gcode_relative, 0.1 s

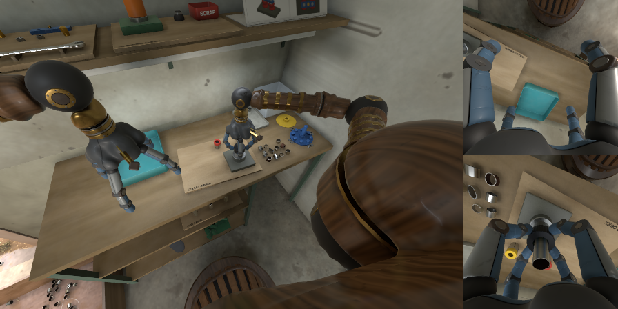R 593 -337 119, 0 -1 -100, 46 89 -1, 54, tips 0 -36 178, 37 0 178, 0 37 178, -37 0 178. L 483 79 327, 2 -6 -100, -91 42 -4, 195, tips 0 110 179, 110 0 179, 0 -110 179, -110 0 179. Camera 104 -36 756, 56 -29 -77, -46 -89 0

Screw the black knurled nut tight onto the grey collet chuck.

T1 G91 G1 X0.2 Y0.0 Z0.5 A0.4 B-0.2 C4.0 S56.0
T1 M100 (thumb) 0.0 -2.2 0.5
T1 M100 (index) 1.4 0.0 0.6
T1 M100 (middle) 0.2 1.4 0.6
T1 M100 (ring) -1.3 0.3 0.6
